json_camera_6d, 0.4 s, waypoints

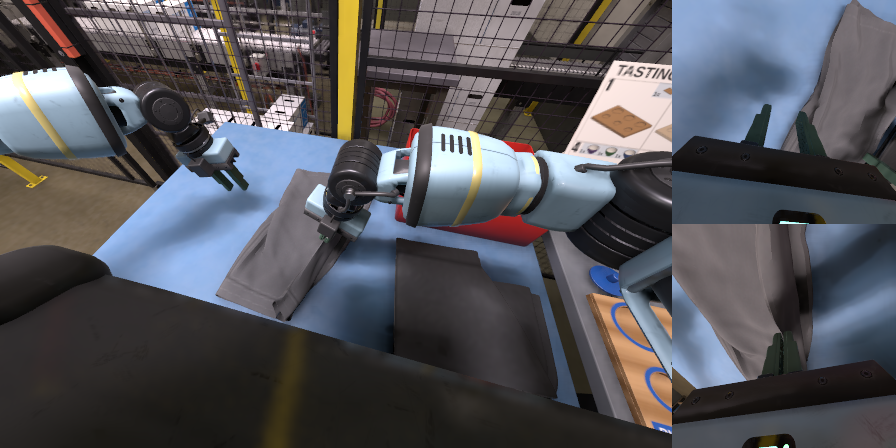R -22 26 497, -24 47 85, 87 50 -3, 2. L -251 -98 561, 24 50 83, 96 1 -28, 36. Base. Head 14 54. Camera 502, 0 -58 -81
{"right": {"position": [-0.022, 0.026, 0.497], "rotation": [0.434, -0.728, 0.531, 0.868, 0.496, -0.029], "gripper": 0.002}, "left": {"position": [-0.251, -0.098, 0.561], "rotation": [0.154, -0.863, 0.481, 0.958, 0.012, -0.285], "gripper": 0.036}, "base": [0.000, 0.000, 0.000], "head": [0.251, 0.951]}

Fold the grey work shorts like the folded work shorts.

{"right": {"position": [-0.003, 0.042, 0.506], "rotation": [0.432, -0.724, 0.537, 0.836, 0.545, 0.062], "gripper": 0.002}, "left": {"position": [-0.251, -0.098, 0.560], "rotation": [0.154, -0.863, 0.481, 0.959, 0.013, -0.285], "gripper": 0.036}, "base": [0.000, 0.000, 0.000], "head": [0.251, 0.951]}
